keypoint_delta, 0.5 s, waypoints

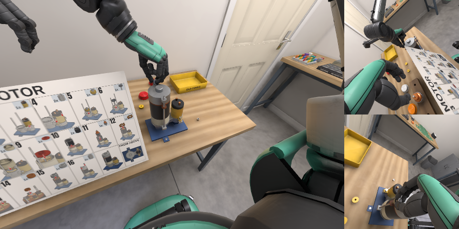R -47 207 339, 0 100 -1, 99 0 10, 3, tips 16 37 124, 23 56 125, 6 55 125, -10 41 63, -21 39 57. L -320 95 255, -1 100 0, -92 0 -40, 36, tips 15 -21 124, 24 -73 125, 6 -72 125, -10 -40 66, -22 -39 59. Base. Camera 422, 4 75 67, 100 -5 0

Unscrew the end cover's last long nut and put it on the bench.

R502499499519501484483501515t499510496i499495498m500496498r500501495l500501496 L501500500496499498504499501t500501500i500500500m500500500r500500500l500500501 B500500500
